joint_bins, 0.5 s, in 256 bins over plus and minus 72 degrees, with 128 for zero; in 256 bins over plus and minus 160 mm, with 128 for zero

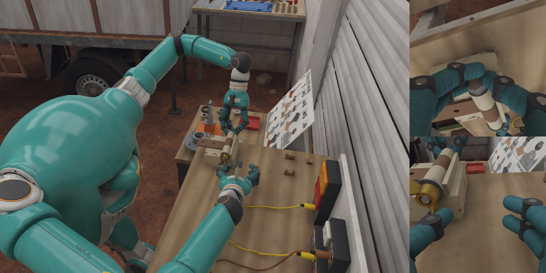R joints 96 35 -79 97 138 -17 28, 418 220 46, -13 95 -28, 99 14 1, 52, tips 0 -35 145, 12 34 146, -12 34 147. L joints -36 99 61 116 -60 80 12, 346 377 64, 5 -34 -94, 97 -19 12, 3, tips 0 12 145, 12 -1 142, -12 -16 147. Torso joints 430. Base. Camera 562 -453 692, -29 74 -61, 93 37 0

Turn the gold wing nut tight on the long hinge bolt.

140 134 117 146 126 145 140 108 128 128 128 128 128 128 128 128 128 128 128 128 128 128 128 128 0 128 128 128 128 128 128 128 128 128 128 128 128 128
